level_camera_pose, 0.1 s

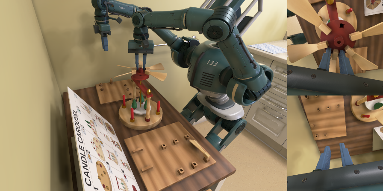R -197 273 864, 0 100 0, 43 -1 -90, 24. L -7 319 727, 0 100 0, -100 0 1, 21. Base. Camera 1388, 1 55 83, 100 -2 0
R451568466500600500543499410024 L498580432500600500400500501021 B500500500

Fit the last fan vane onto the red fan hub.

L498578432500600500400500501026
